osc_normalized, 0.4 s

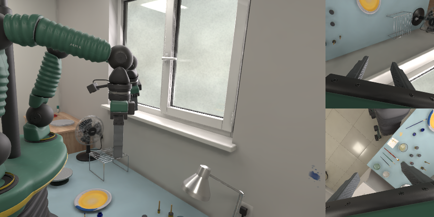R 411 -185 621, 0 0 -100, 0 100 0, 110. L 488 347 648, 12 48 -87, -18 87 46, 60. Base. Camera 414 -809 868, 20 96 -20, 98 -19 6

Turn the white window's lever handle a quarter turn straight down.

[0.000, 0.000, 0.000, 0.000, 0.000, 0.000, -1.00, 0.177, 0.568, 0.346, 0.527, -0.217, 0.029, -0.09, 0.000, 0.000, 0.000]
